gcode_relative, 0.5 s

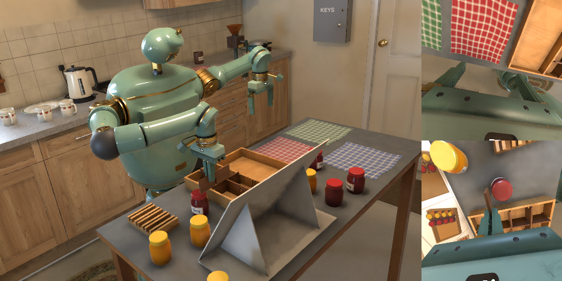R 477 -117 141, -1 0 -100, -100 0 1, 4. L 327 337 216, 0 0 -100, 0 -100 0, 110. Base. Camera 1242 -782 716, -68 61 -40, 69 72 -9

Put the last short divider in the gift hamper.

T1 G91 G1 X18.2 Y71.6 Z-14.5 A0.0 B0.0 C-0.5 S0.0
